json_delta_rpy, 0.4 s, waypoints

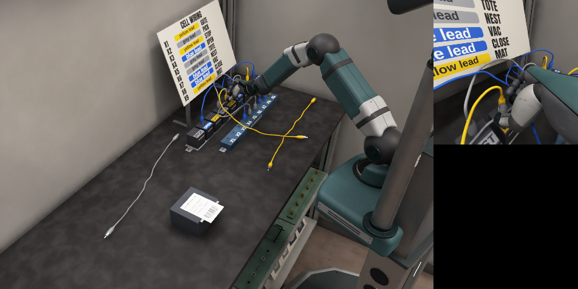R 788 -42 85, 51 43 -74, 69 -72 6, 11, tips 17 29 107, 17 66 107, 6 43 74. Base. Camera -303 957 1027, 59 -51 -63, -66 -76 0

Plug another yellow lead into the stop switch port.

{"arm": {"position": {"x": -22.1, "y": -19.1, "z": 44.2}, "rotation": {"roll": 0.0, "pitch": -0.1, "yaw": -1.5}, "thumb": {"thumb_x": -0.2, "thumb_y": -0.2, "thumb_z": 0.0}, "index": {"index_x": -0.1, "index_y": -1.4, "index_z": 1.2}, "middle": {"middle_x": 0.0, "middle_y": 0.0, "middle_z": 0.1}}, "base": {"forward": 0.1, "left": 0.0, "turn_left": 0.0}}
